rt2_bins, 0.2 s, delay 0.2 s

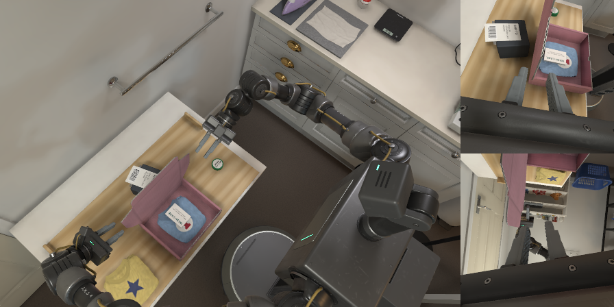R 548 16 1168, 0 87 -49, -94 -17 -30, 24. L 605 383 1061, 0 -79 -61, -100 0 0, 29. Base. Camera 285 370 2136, 18 -39 -91, -78 -62 11

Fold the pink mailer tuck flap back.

0 140 135 127 127 144 119 199 128 128 128 128 128 128 187 128 128 128
